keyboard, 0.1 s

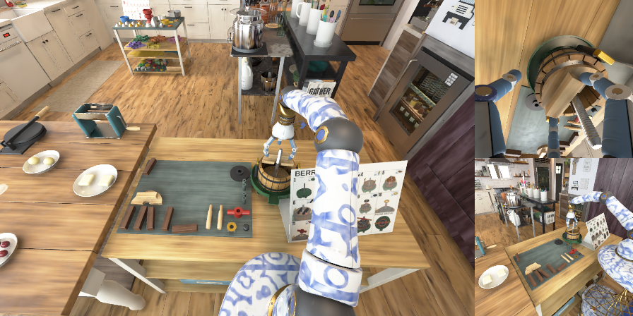R 182 628 616, -2 100 -10, -17 -10 -98, 101, tips 0 -65 147, 47 26 147, -49 27 146. Base. Camera 795, 0 74 68, 100 0 0

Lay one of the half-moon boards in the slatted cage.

> f11 x15
